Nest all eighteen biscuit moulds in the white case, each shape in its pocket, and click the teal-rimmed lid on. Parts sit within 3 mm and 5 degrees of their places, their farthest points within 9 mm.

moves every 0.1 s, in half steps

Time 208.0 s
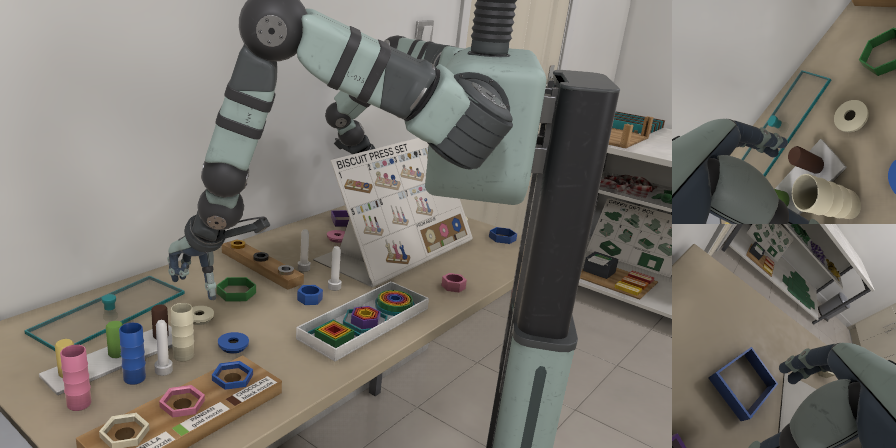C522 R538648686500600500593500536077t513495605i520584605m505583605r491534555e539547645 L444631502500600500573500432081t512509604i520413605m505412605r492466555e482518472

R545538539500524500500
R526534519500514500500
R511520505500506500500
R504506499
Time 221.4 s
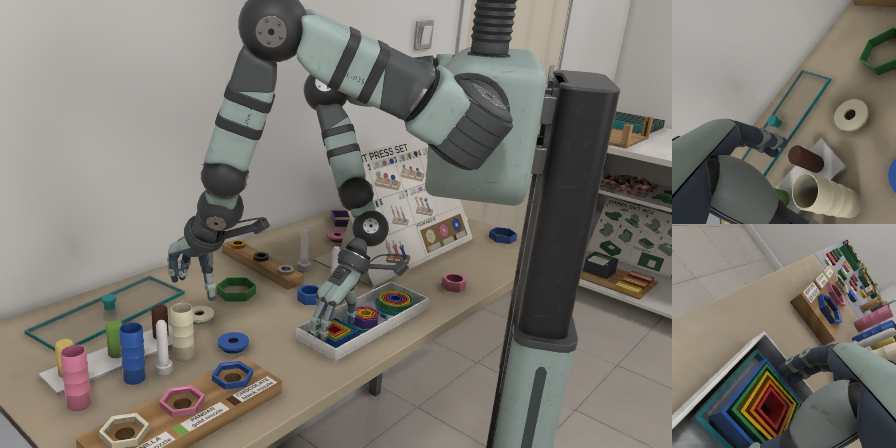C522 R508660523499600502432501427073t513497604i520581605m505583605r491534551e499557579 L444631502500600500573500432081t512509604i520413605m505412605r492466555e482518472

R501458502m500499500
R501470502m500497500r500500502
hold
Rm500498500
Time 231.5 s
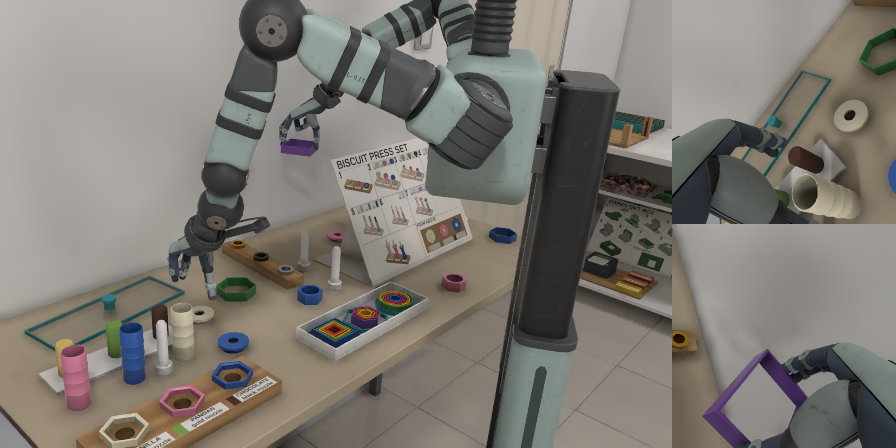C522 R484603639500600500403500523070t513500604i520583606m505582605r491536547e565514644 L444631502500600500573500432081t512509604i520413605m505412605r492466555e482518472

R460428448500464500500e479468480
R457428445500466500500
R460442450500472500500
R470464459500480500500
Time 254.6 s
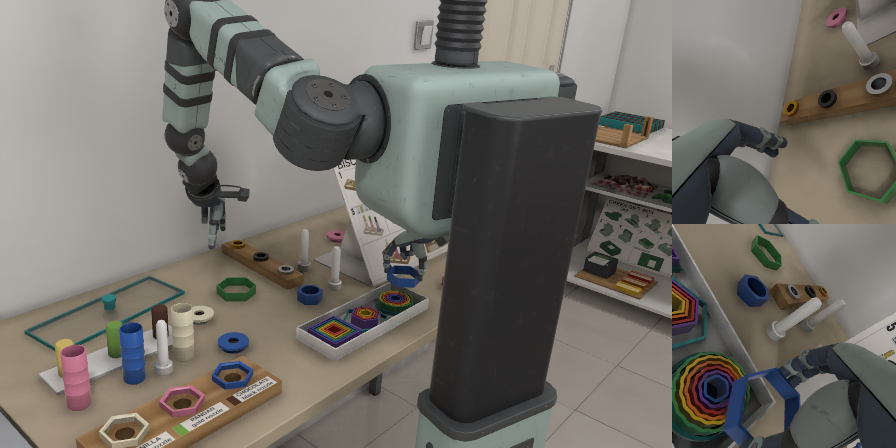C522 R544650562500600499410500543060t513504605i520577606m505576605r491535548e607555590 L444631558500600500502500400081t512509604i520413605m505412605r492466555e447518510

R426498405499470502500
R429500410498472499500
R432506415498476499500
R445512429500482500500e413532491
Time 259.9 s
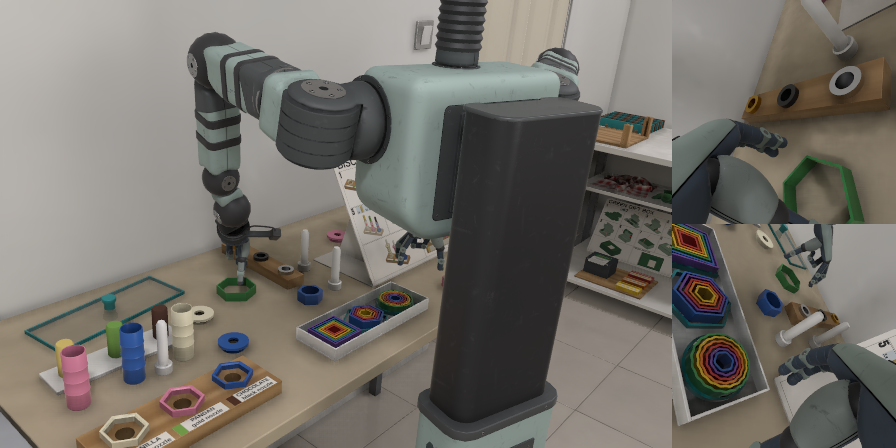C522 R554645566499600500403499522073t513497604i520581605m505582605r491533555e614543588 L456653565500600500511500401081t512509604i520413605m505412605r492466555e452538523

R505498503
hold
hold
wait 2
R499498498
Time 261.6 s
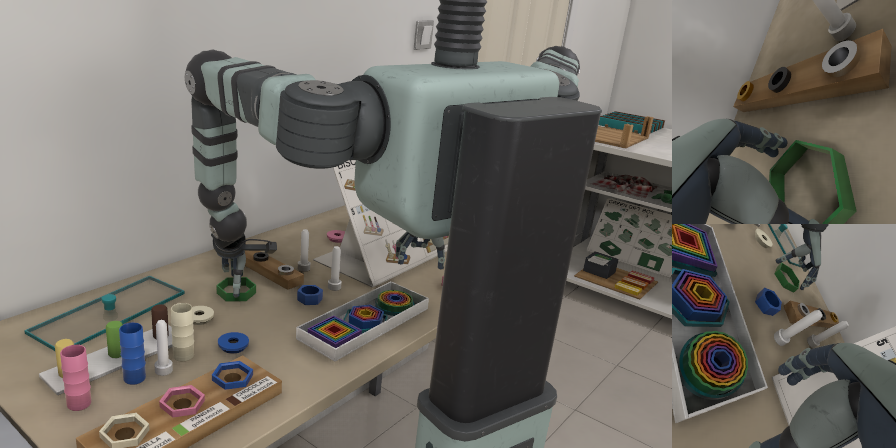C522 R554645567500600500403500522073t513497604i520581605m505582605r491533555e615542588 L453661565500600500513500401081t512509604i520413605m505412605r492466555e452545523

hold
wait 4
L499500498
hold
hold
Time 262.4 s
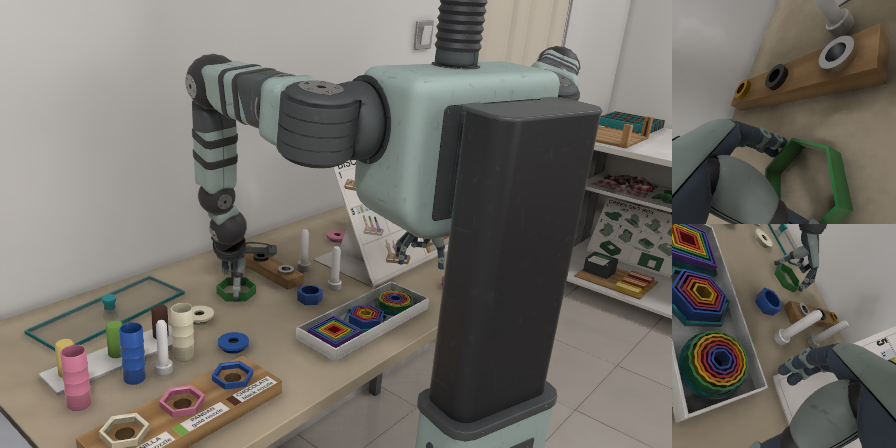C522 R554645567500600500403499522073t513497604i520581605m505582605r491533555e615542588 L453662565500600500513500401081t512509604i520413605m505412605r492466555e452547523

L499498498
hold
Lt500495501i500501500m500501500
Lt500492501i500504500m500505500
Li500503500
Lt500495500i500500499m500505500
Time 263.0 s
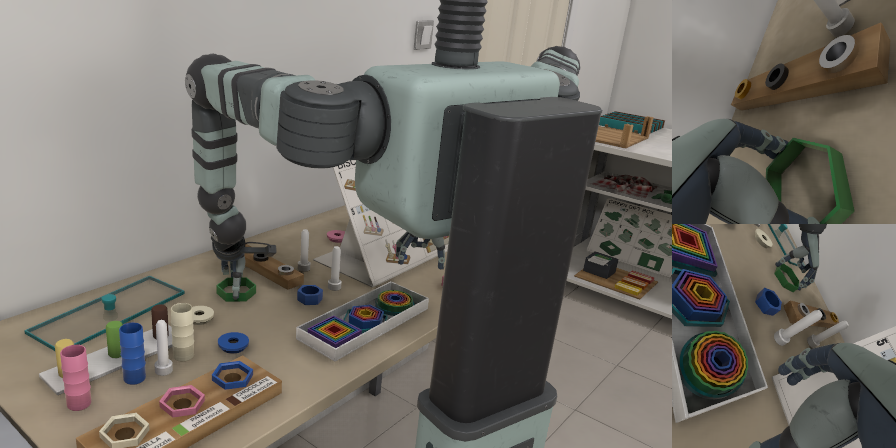C522 R554645567500600500403499522073t513497604i520581605m505582605r491533555e615542588 L453662565500600500513500401075t513504604i520418606m505416605r492466555e451546523

Lt500501500i500495499m500505500
Lm500505500
Lm500505500
Lm500501500
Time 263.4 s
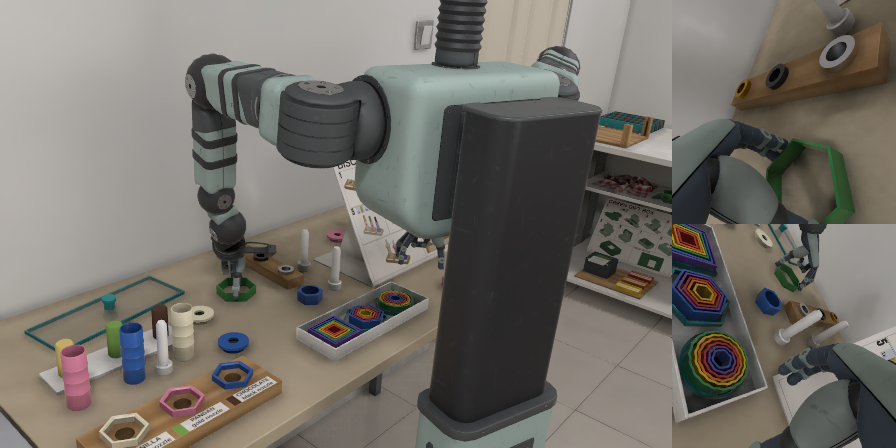C522 R554645567500600500403499522073t513497604i520581605m505582605r491533555e615542588 L453662565500600500513500401076t513506604i520415606m505421605r492466555e451546523

Lt500493501i500499500
Lt500488502i500502501m500502500r500500498
Lt500485502i500504501m500505500
Lt500489501m500508500r500500497
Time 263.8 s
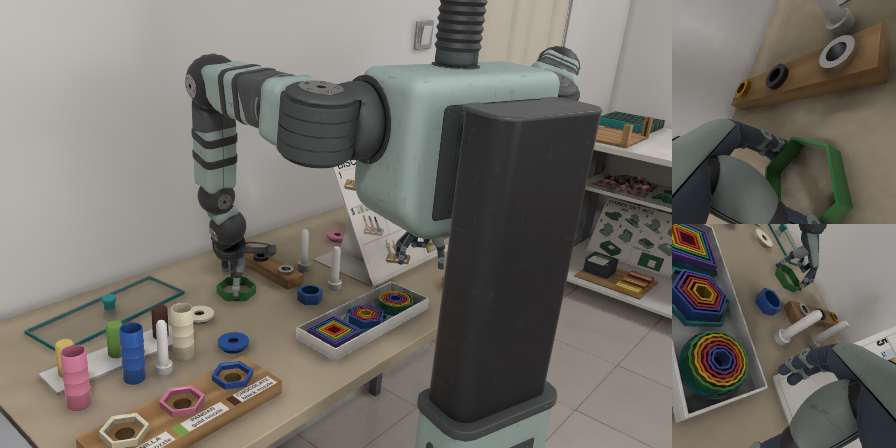C522 R554645567500600500403499522073t513497604i520581605m505582605r491533555e615542588 L453662565500600500513500401071t513501605i519417606m505419605r492466553e451546523

Lm500509500
Lr500500498
Lr500500498
L501498498m500507500r500500498
L501492498
L503482497r500500498
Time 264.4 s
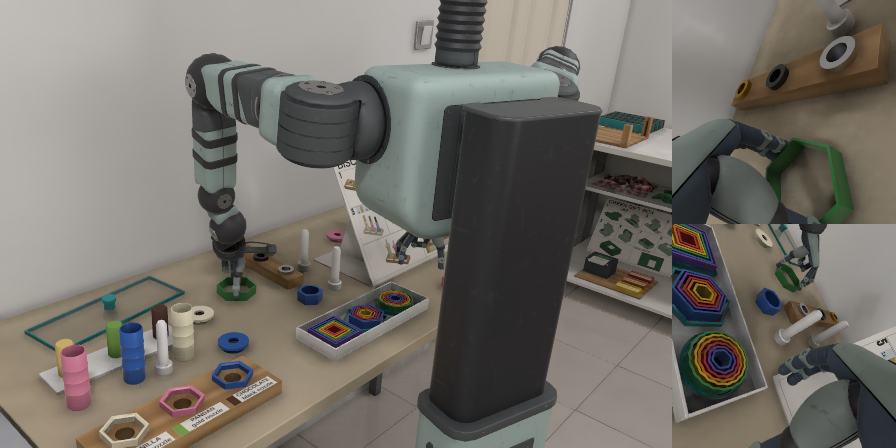C522 R554645567500600500403499522073t513497604i520581605m505582605r491533555e615542588 L453662565500600500513500401071t513502605i519417606m505420605r492466550e451546523

L522472489500506500500
L545466481500512500500
L572468472500522500500r500499498
L592472465501530498500
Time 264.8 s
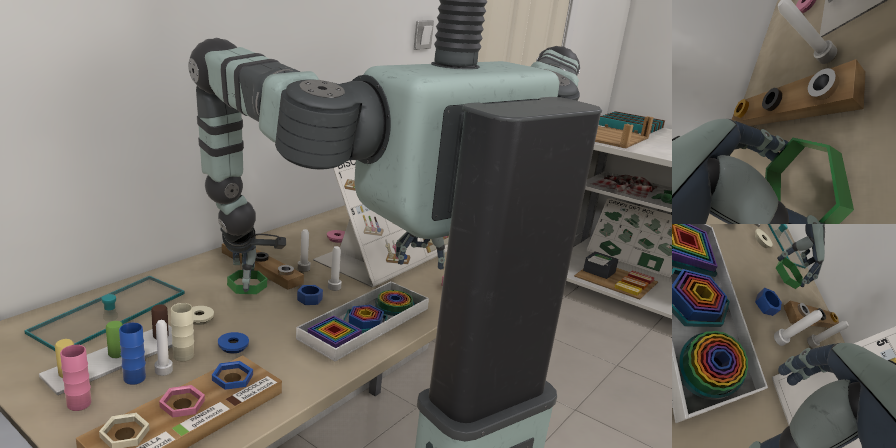C522 R554645567500600500403500522073t513497604i520581605m505582605r491533555e615542588 L462655561500600500504500400071t513502605i519418606m505420605r492466548e454539524

L600478461501536498500
L598482460501538498500
L595486462500540500500t499489501r500499500
L593486463500540500500
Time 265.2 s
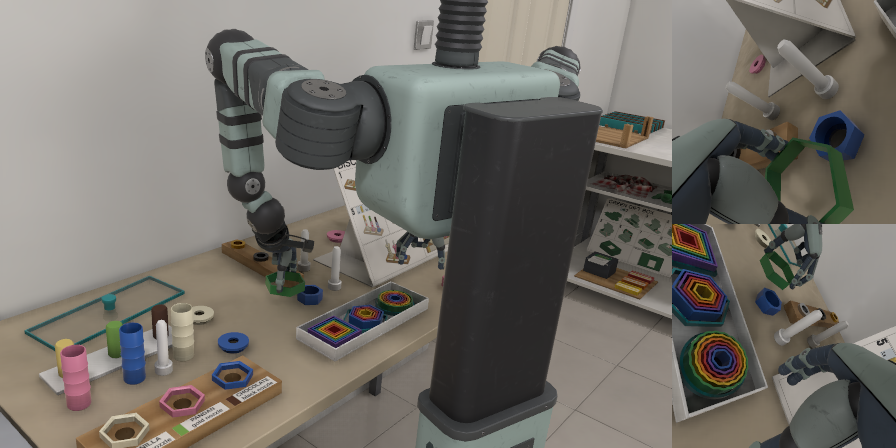C522 R554645567500600500403499522073t513497604i520581605m505582605r491533555e615542588 L480652555500600500481500402071t513502605i520418606m505420605r492465547e460536527

L593488463501540498500
L593490463501538498500
L595492462499538498500
L598492460498538499500e539502517
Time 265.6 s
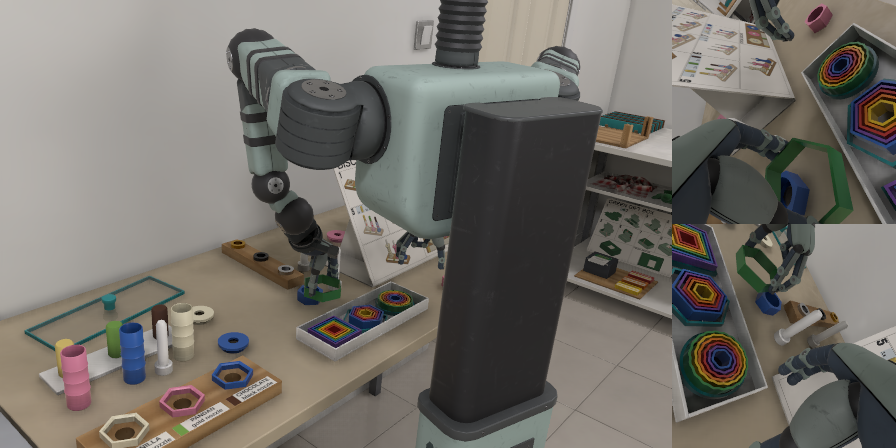C522 R554645567500600500403499522073t513497604i520581605m505582605r491533555e615542588 L502650547501600500451500413071t512502605i520418606m505420605r492464547e468536531

L597496462500534500500e524516511
L590502464501528498500e509528506
L566510472501520498500e503532505
L543514480500512500500e503532503
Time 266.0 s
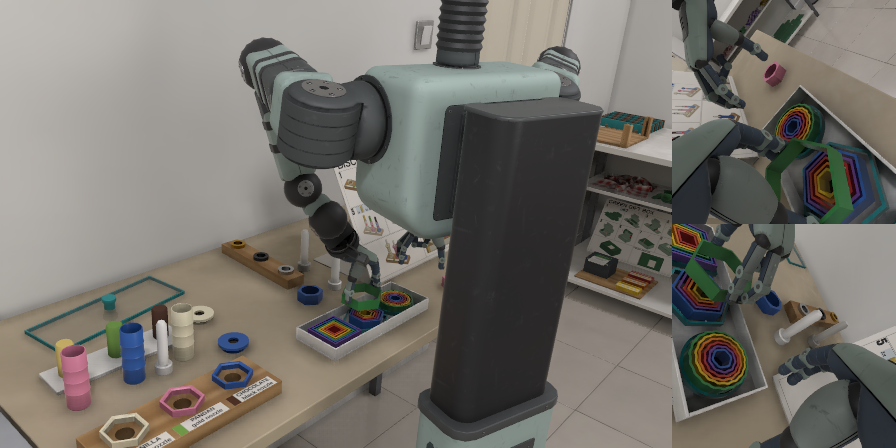C522 R554645567499600500403499522073t513497604i520581605m505582605r491533555e615542588 L521650540501600499434500425071t512502605i520418606m505420605r492464547e472541533

L521510491500506500500e501518502
L505504497e504506501
hold
hold
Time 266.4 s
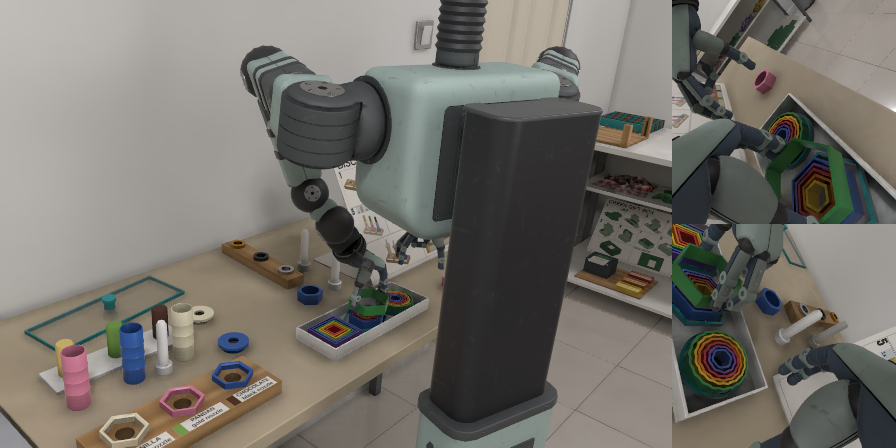C522 R554645567500600500403500522073t513497604i520581605m505582605r491533555e615542588 L523652539501600499432500427071t512502605i520418606m505420605r492464547e472543534

L496504499501498498500
L492512498501496498500
L494518498
L496520499
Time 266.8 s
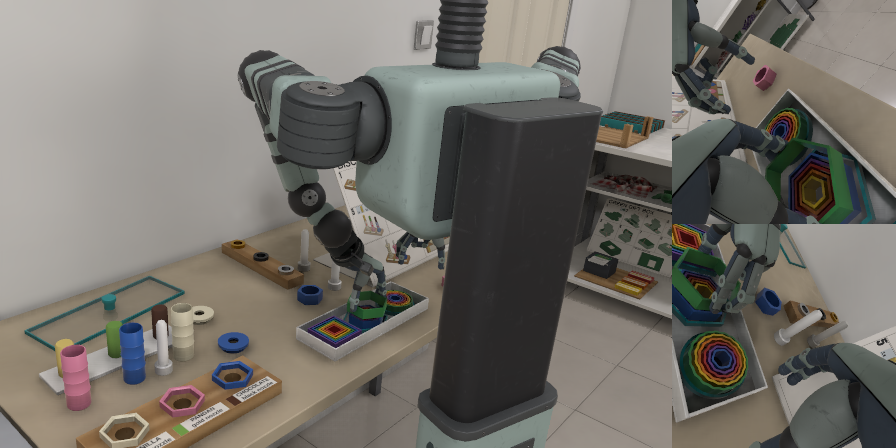C522 R554645567500600500403499522073t513497604i520581605m505582605r491533555e615542588 L523654539501600499433501426071t512502605i520418606m505420605r492464547e471546533

L499522498
L501522498
L501522498
L499518498
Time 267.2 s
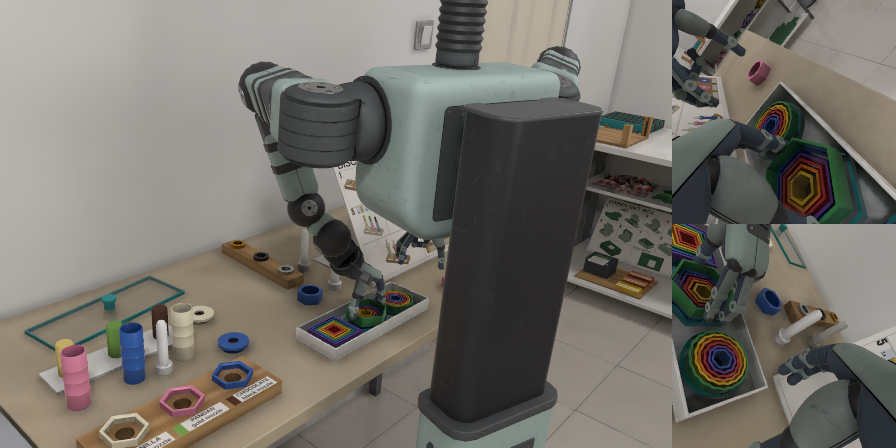C522 R554645567499600500403499522073t513497604i520581605m505582605r491533555e615542588 L523659539501600499433501426071t512502605i520418606m505420605r492464547e472551534

L499512498
L499508498
hold
hold
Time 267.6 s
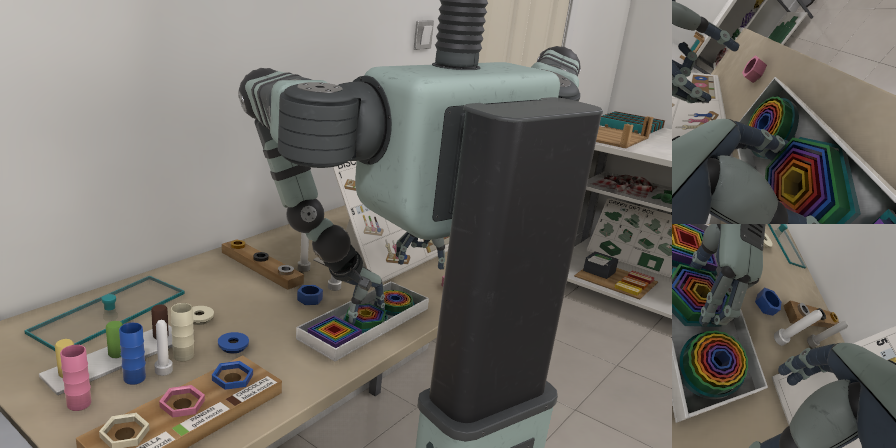C522 R554645567500600500403499522073t513497604i520581605m505582605r491533555e615542588 L522661539501600499433500426071t512502605i520418606m505420605r492464547e472553533

Lt501490501
hold
Lt501492501i500501500m500506500
L501500498500498500500t500497500i500500501m500502500
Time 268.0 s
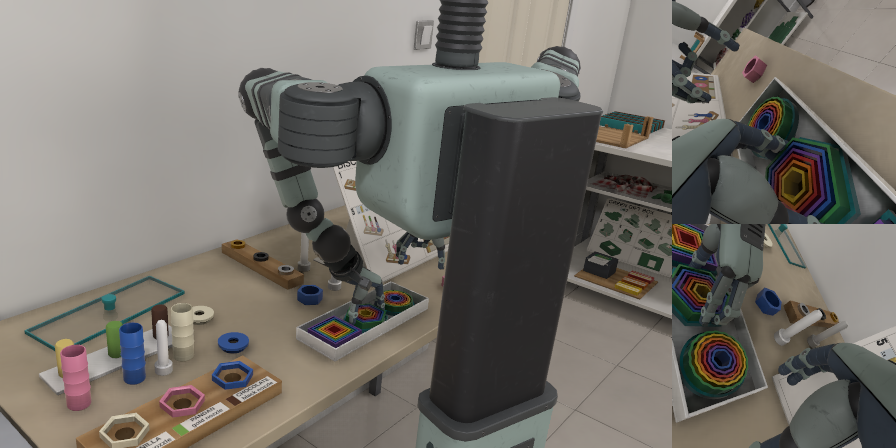C522 R554645567499600500403499522073t513497604i520581605m505582605r491533555e615542588 L522661539501600499433500426071t513502605i520418606m505420605r492464547e472553533

Lt499500500m500499500
Lt499500500i500499500
Lt499501500i500498499m500499500
Lm500499500
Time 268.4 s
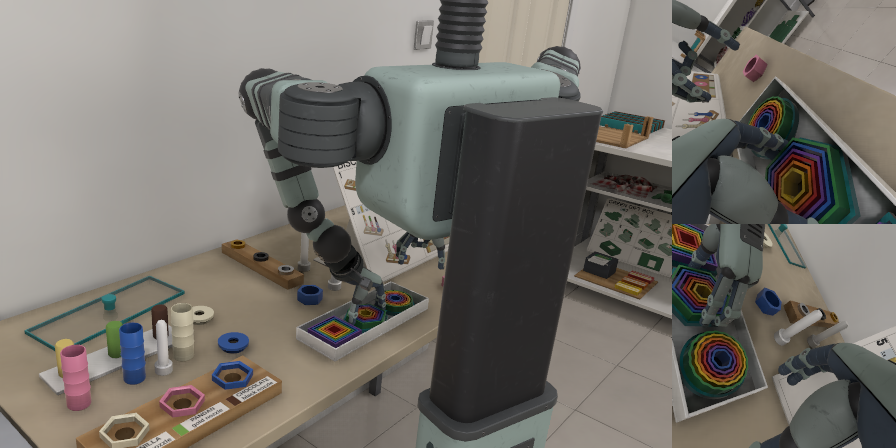C522 R554645567499600500403499522073t513497604i520581605m505582605r491533555e615542588 L523661539501600499434500425074t512504604i520417606m505418605r492464547e472553534

Lt500502500i500499500m500498500
hold
L500498500t500502500i500499500m500497500r500501502
Lt500502500i500499500m500497500r500501504
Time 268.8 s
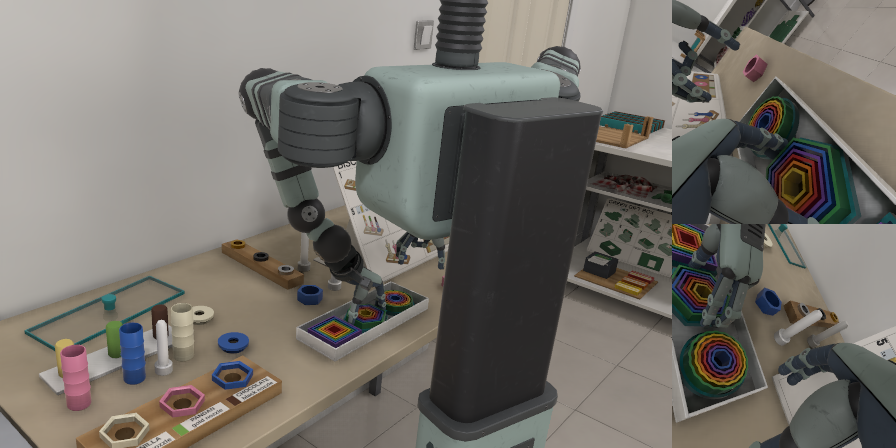C522 R554645567500600500403499522073t513497604i520581605m505582605r491533555e615542588 L523661540501600499433500425078t512506604i520415606m505416605r492464548e472553534

Lr500501504
L501492498r500501505
L501480498501502498500r500501504
L501466496i500499500r500501504
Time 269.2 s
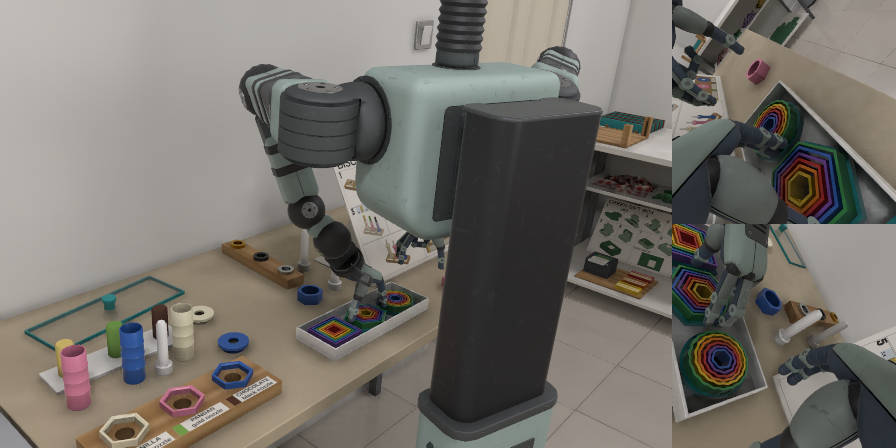C522 R554645567499600500403499522073t513497604i520581605m505582605r491533555e615542588 L523659540502600499433501426081t512507604i520414605m505414605r492466554e472551534

L499458496r500500502
L499470498
hold
hold
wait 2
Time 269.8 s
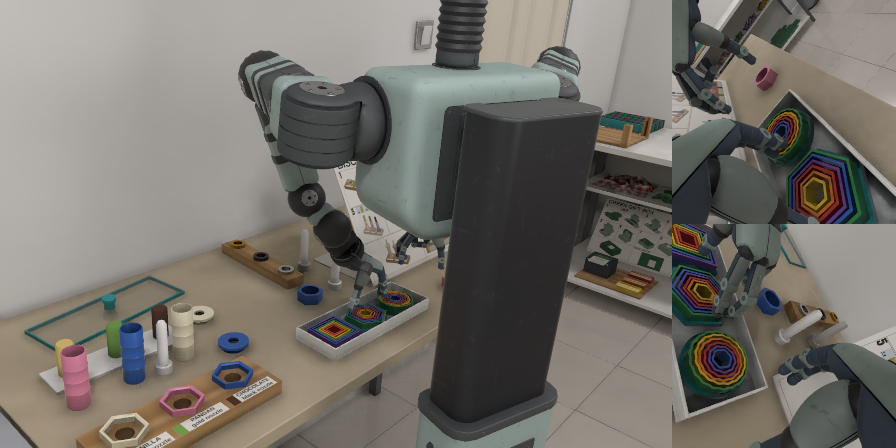C522 R554645567500600500403499522073t513497604i520581605m505582605r491533555e615542588 L523654540502600499433501426081t512507604i520414605m505414605r492466555e471545534

L472500497t501498500i501500500m500501500
L443498497t501494500i500503500m500505500
L414498497t500491500i500507500m500508500
L397498497t500490500i500509499m500510500
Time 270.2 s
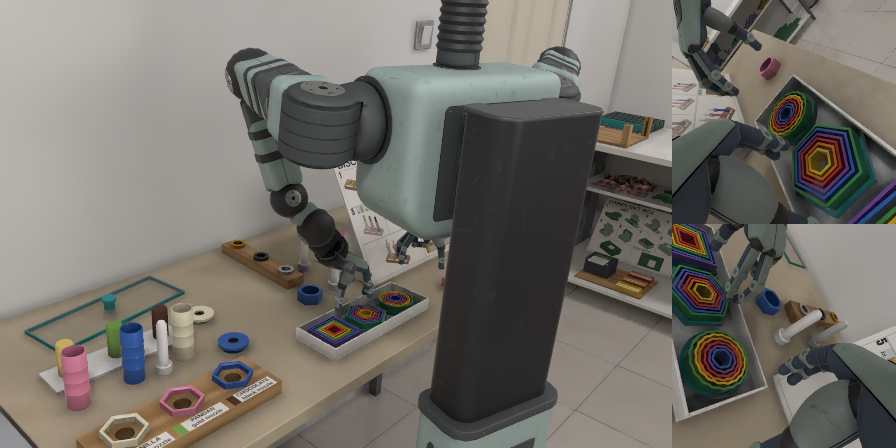C522 R554645567499600500403499522073t513497604i520581605m505582605r491533555e615542588 L513654539502600499433501426071t513502605i520418607m505418605r492466555e464544530

L388498499t500489500m500511500
L388498499t500489500i500506499m500511500
L388498499t500494500i500507500m500511500
L388498499t500495500m500505500
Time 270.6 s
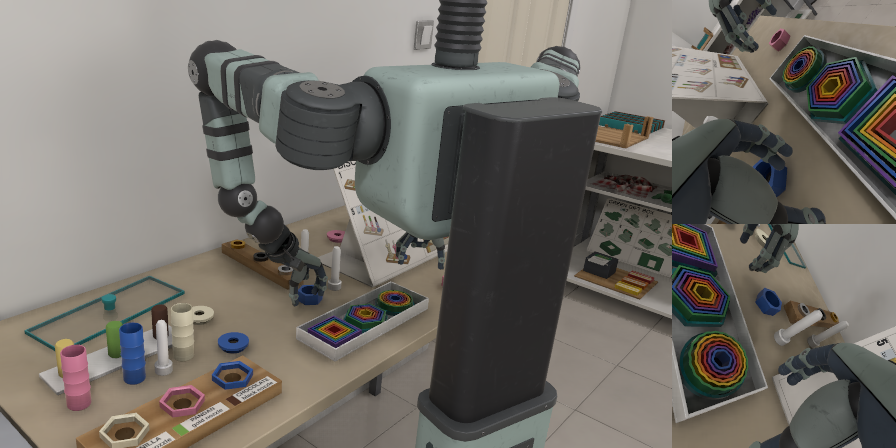C522 R554645567500600500403500522073t513497604i520581605m505582605r491533555e615542588 L492653539502600499433501426050t513491605i520427605m505430606r492466555e451541522

L387498496500498500500t500496500i500505500m500504500
L387498496499494502500i500505500
L388500499499488502500t500499500i500501500
L388500499502482501500t500495499i500503500m500504499r500500499
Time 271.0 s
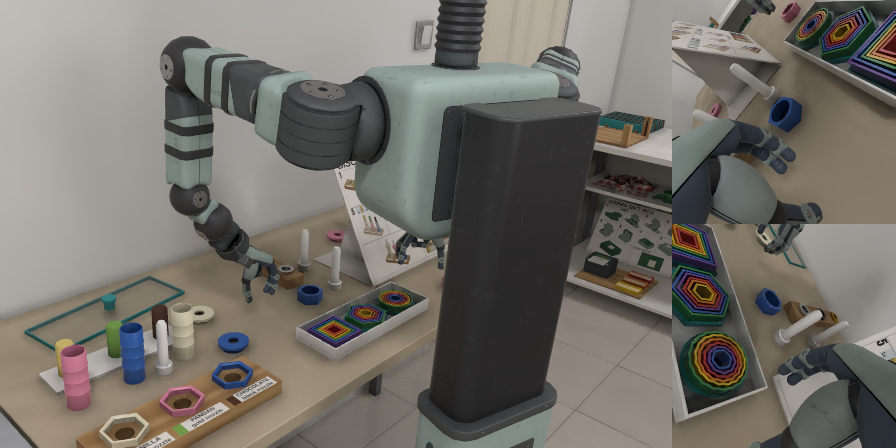C522 R554645567500600500403499522073t513497604i520581605m505582605r491533555e615542588 L465653539502600499436500423039t513486605i520434605m505435606r492466555e442539514

L388498499502476501500t500499500m500501500r500500501
L387498496499470502500t500497500i500503500m500502500r499500500
L389498497499468502500t500501500i500501500m500499500r500500501
L389498497499466502500t500501500
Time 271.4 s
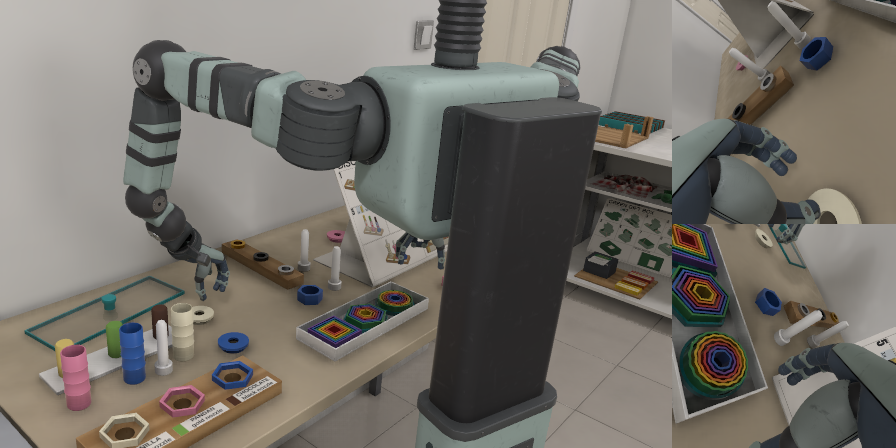C522 R554645567500600500403500522073t513497604i520581605m505582605r491533555e615542588 L441653539501600500452500412035t513484604i520436605m505437605r491466555e435540504

L388498499499466502500
L388498499499466502500
L388498499501468502500
L390498499501470502500
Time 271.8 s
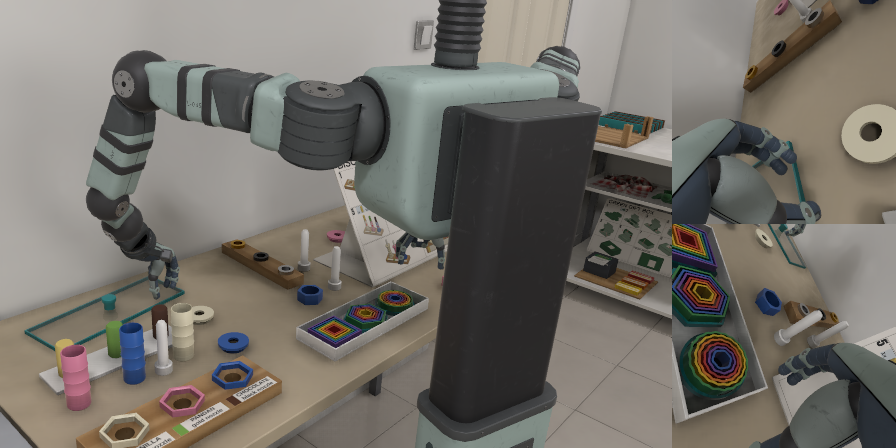C522 R554645567500600500403500522073t513497604i520581605m505582605r491533555e615542588 L418652538500600500475500403036t513485604i520436605m505436605r492466556e430544496

L397498497499474502500
L405496497499478502500
L426496499499486502500
L449498499500492500500
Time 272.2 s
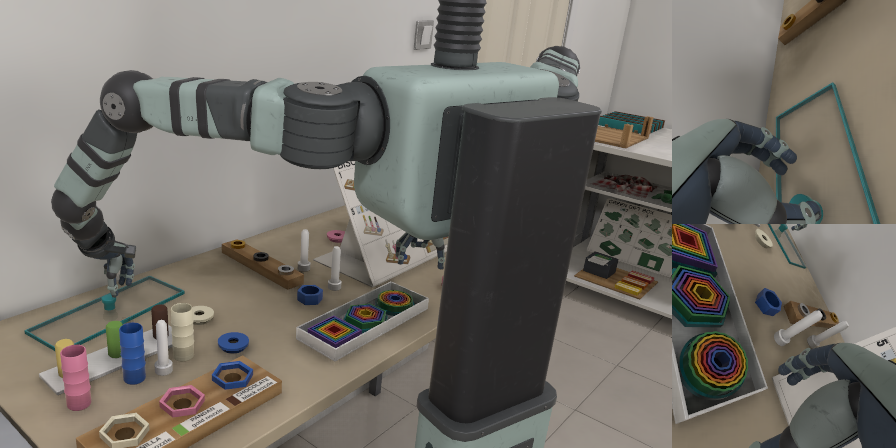C522 R554645567500600500403500522073t513497604i520581605m505582605r491533555e615542588 L398652538500600499490499400036t513485604i520436605m505436605r492466556e427550490

L476498498502496501500
L494498498
hold
hold
hold
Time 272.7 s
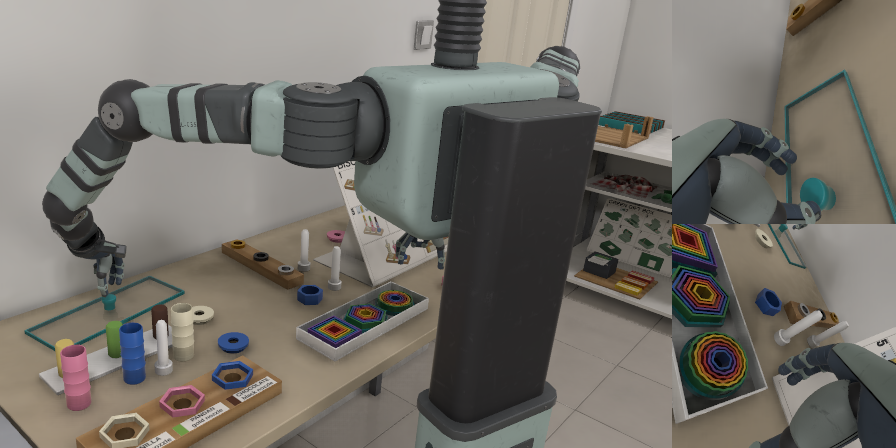C522 R554645567500600500403500522073t513497604i520581605m505582605r491533555e615542588 L395652538500600500492500400036t513485604i520436605m505436605r492466556e427553489

hold
L504498501
hold
hold
hold
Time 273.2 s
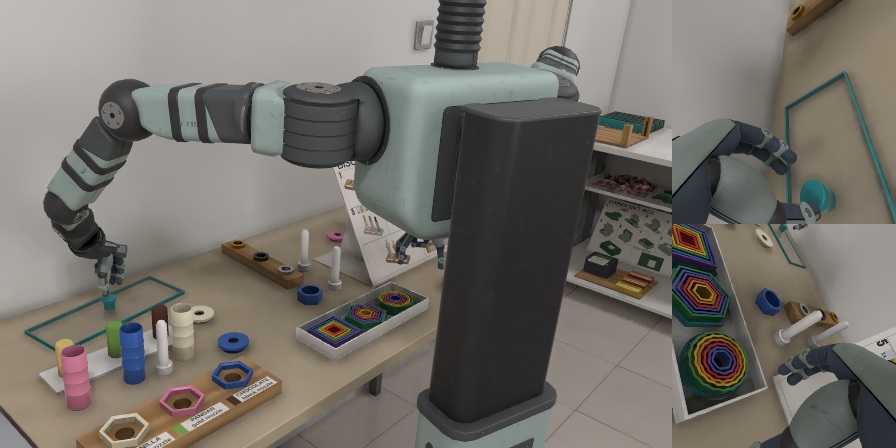C522 R554645567500600500403500522073t513497604i520581605m505582605r491533555e615542588 L395652538500600500492500400036t513485604i520436605m505436605r492466556e427553489

L499510496500498500500
L498524493
L498532493500498500500
L499530496
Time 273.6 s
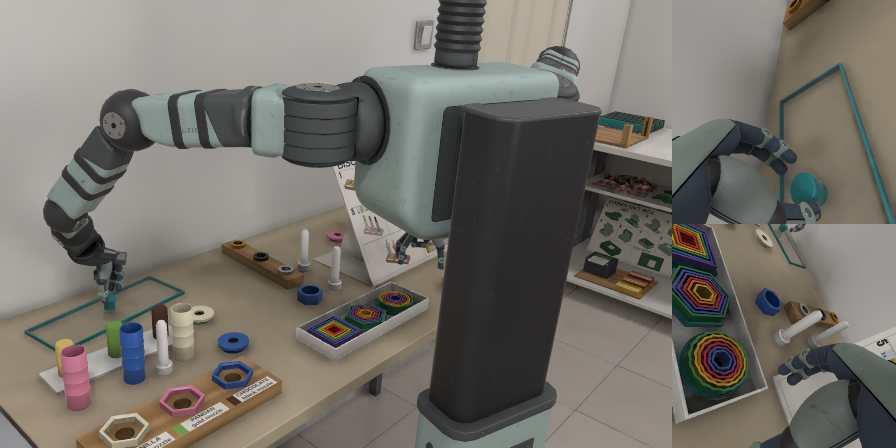C522 R554645567500600500403500522073t513497604i520581605m505582605r491533555e615542588 L394656538500600500493500400036t513485604i520436605m505436605r492466556e427557489

L501524498
L502516499
hold
hold
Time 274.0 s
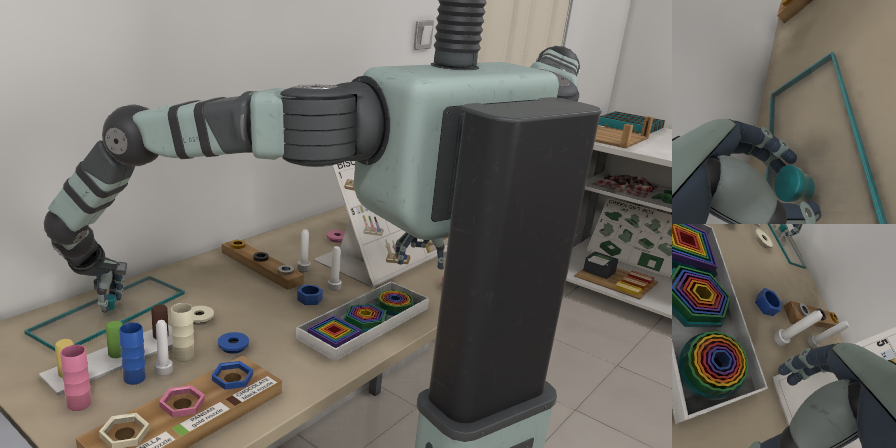C522 R554645567500600500403500522073t513497604i520581605m505582605r491533555e615542588 L394660537500600500493500400036t513485604i520436605m505436605r492466556e428562489

hold
Lt500497500i500504500m500503500
Lt500495500i500505500m500505500
Li500505500
Lt500496500i500505500m500505500
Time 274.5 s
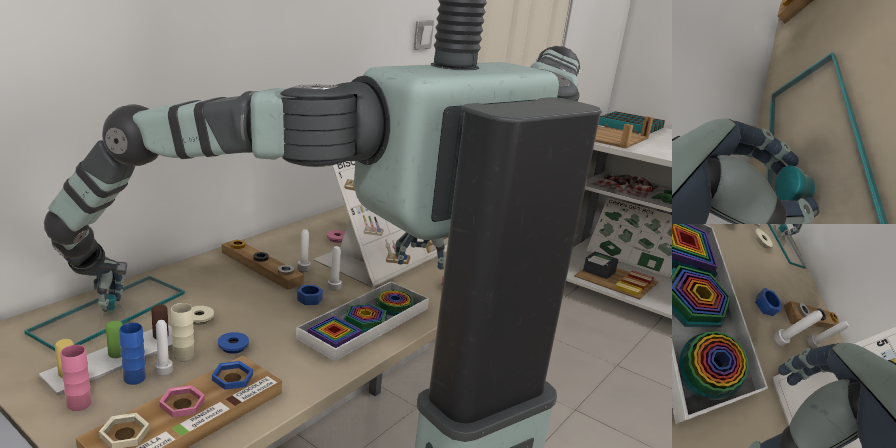C522 R554645567500600500403500522073t513497604i520581605m505582605r491533555e615542588 L394660538500600500493500400030t513482604i520440605m505440605r492466556e428562489

Lt500496500i500505500m500505500
Li500505500m500505500
Lt500501500i500505500m500505500
Li500505500m500505500
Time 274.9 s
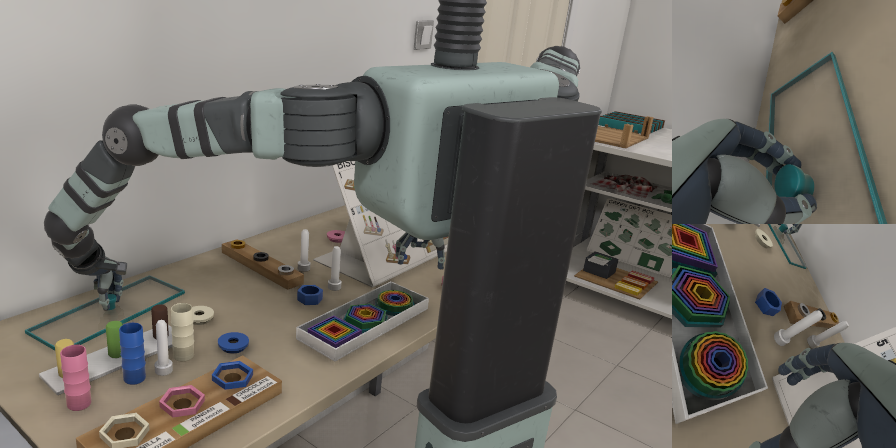C522 R554645567500600500403500522073t513497604i520581605m505582605r491533555e615542588 L394660538500600500493500400021t513479605i520446606m505445605r492466556e428562489

Li500506500m500499500
Li500506500
Lt500497499i500501499m500502499
Lt501492499i499502499m500505499r500500499
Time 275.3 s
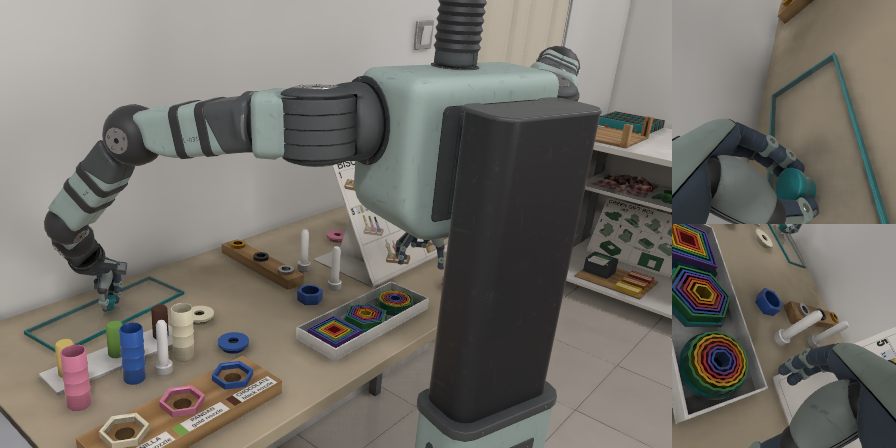C522 R554645567500600500403500522073t513497604i520581605m505582605r491533555e615542588 L394660538500600500493500400021t513482604i520450606m505446605r492466556e428562489

Lt501491499r500500497
Li499503499
Lt500492498i499504498m500504498
Lr500500498
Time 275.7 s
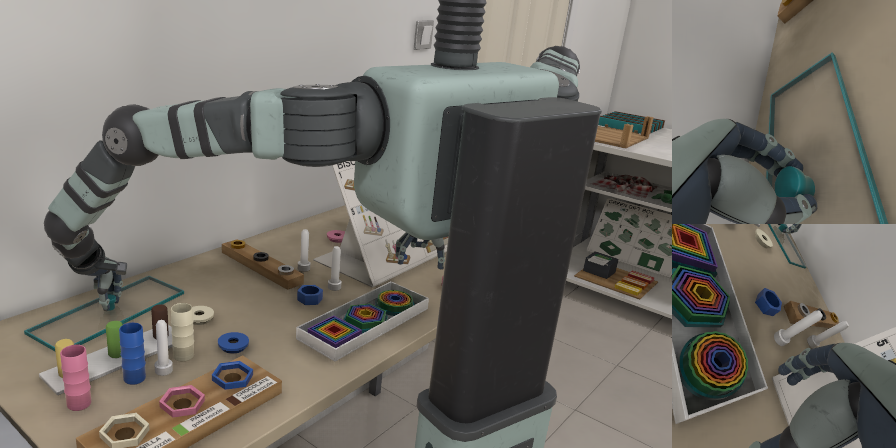C522 R554645567500600500403500522073t513497604i520581605m505582605r491533555e615542588 L394660537500600500493500400018t513479604i520449605m505448605r492466553e428562489

Lr500500498
Li500504499m500504499r500500498
hold
R511500505500502500500 L502494499r500500498
R531500517500508500500 L502486499
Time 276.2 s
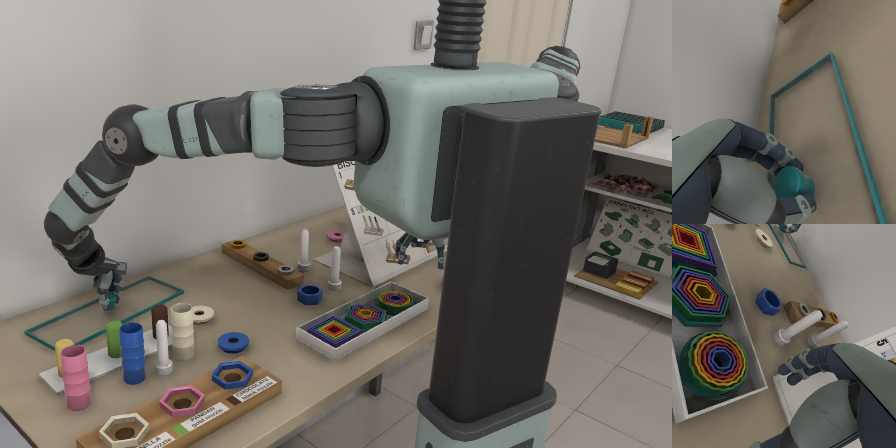C522 R554645567500600500403500523073t513497604i520581605m505582605r491533555e615542587 L394660538500600500493500400018t513479604i520450605m505448605r492466551e428562489

R550500528500516500500 L508470502
R567500537500524500500 L519452505r500499498
R572500540500528500500 L542440513500502500500
R570500540500526500500 L569438521t501492499m500505498e509408521
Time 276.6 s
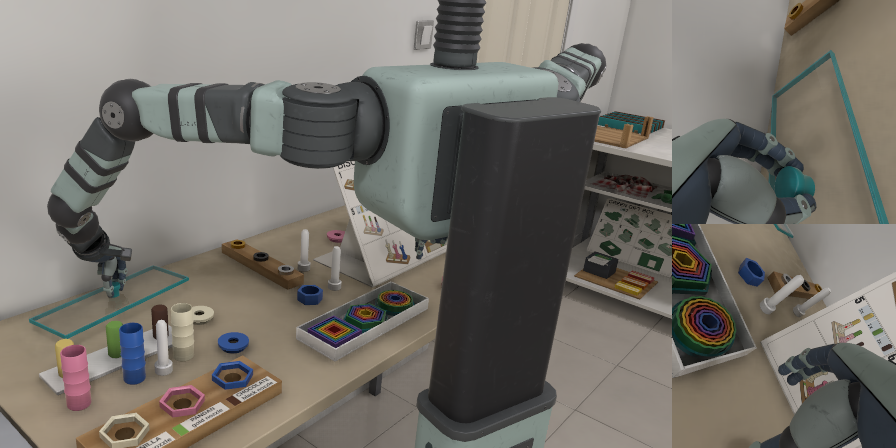C522 R566645574500600500407500538073t513497604i520581605m505582605r491533555e627539581 L398652539500600500493500400017t513479604i520450605m505448605r492465548e427550491

R559502535500520500500 L588442526498504499500t501491499i499505499r500499499e516408525
R543500524500514500500 L598450529t501490498m500506497e521422529
R527500514500508500500 L600458529498504499500i499506498
L602464530500504500500
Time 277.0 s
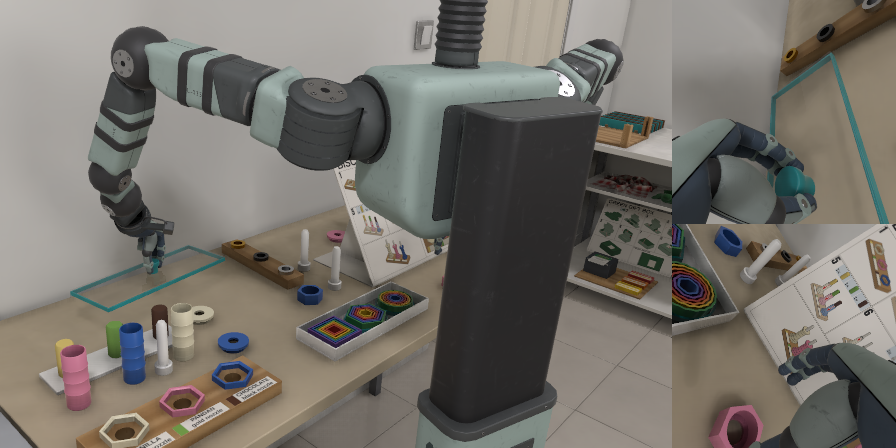C522 R576645580499600500412500548073t513497604i520581605m505582605r491533555e631537578 L417642545500600499491499400017t513478604i520450605m506448605r492464547e432533496

L604468528501504498500
R501498498 L607470527501504498500
L608472523500504500500
L609476517500504500500
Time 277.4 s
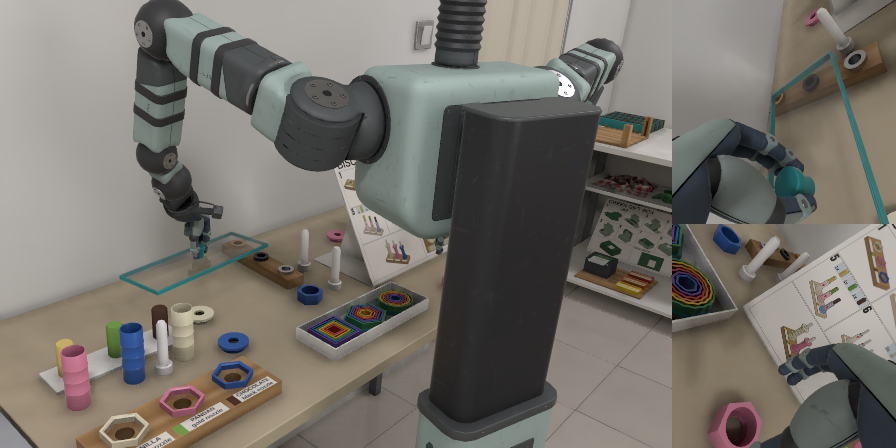C522 R576645580499600500412500548073t513497604i520581605m505582605r491533555e631536578 L439636551500600500488500401017t513479604i520450605m506449605r492464547e439523503

L611478511501504498500
L611480505501506498500
L611482497
L610486491500504500500
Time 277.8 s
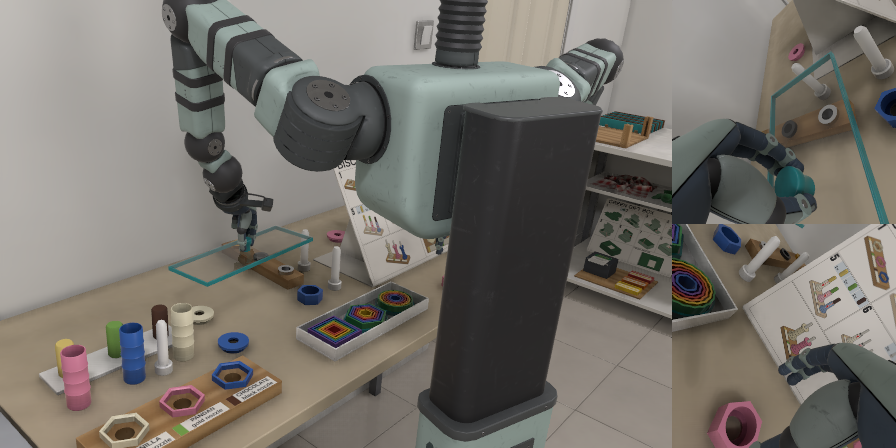C522 R576645580499600500412500548073t513497604i520581605m505582605r491533555e631536578 L462632553500600500485500401017t513479604i520450605m506449605r492464547e448518511

L609488486500504500500
L609490480499504498500
L609494474499504498500
L608498469500506500500
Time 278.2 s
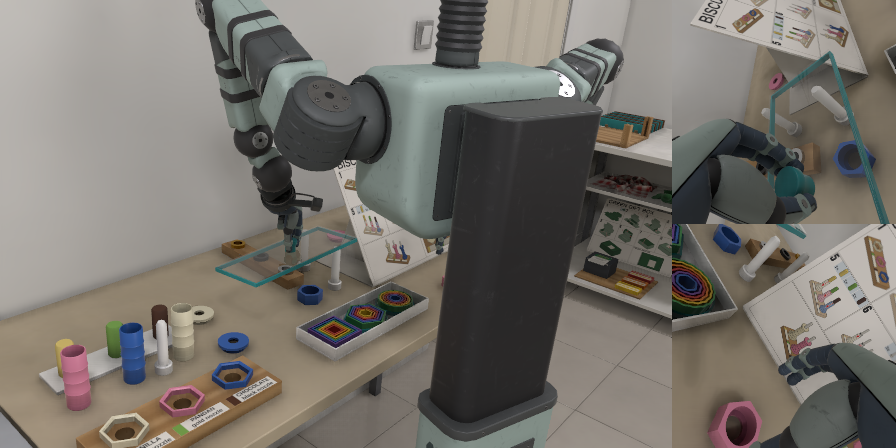C522 R576645580499600500412500548073t513497604i520581605m505582605r491533555e631536578 L486630550501600499483500402017t513479604i520450605m506449605r492464547e459515519

L604504466
L605512464500504500500e586518548
L601524465e570542546
L596538468500502500500e550572545
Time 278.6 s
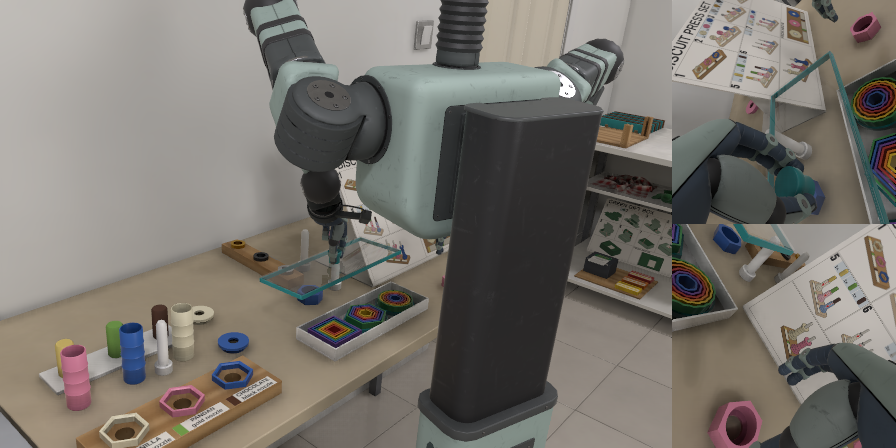C522 R576645580499600500412500548073t513497604i520581605m505582605r491533555e631536578 L508633544500600499480499402017t513479604i520450605m506449605r492464547e476520529

L582554474501502498500e523600539
L559568481501502498500e495620528
L535568487e472616513
L515558492e473586499
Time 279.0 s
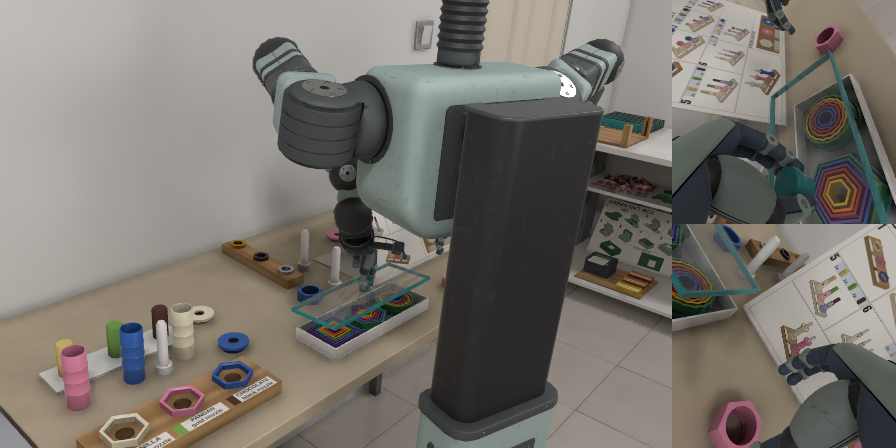C522 R576645580499600500412500548073t513497604i520581605m505582605r491533555e631537578 L522646540501600499478499402017t513479604i520450605m506449605r492464547e476543535

L503536495502502501500
L501514496
hold
L501498498
